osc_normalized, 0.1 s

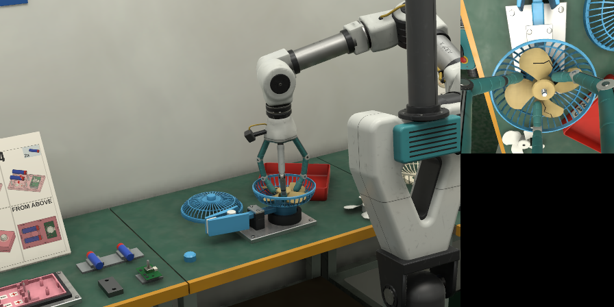R 484 40 891, 5 -8 -100, 88 -47 8, 51, tips 0 -32 199, 28 16 200, -28 16 200. Camera -1064 831 1624, 87 -36 -34, -40 -92 -4

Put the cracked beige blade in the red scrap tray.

[0.000, 0.000, 0.000, 0.000, 0.000, 0.000, 0.41, 0.000, 0.000, 0.000, 0.000, 0.000, 0.000, 0.000, 0.000, 0.000]
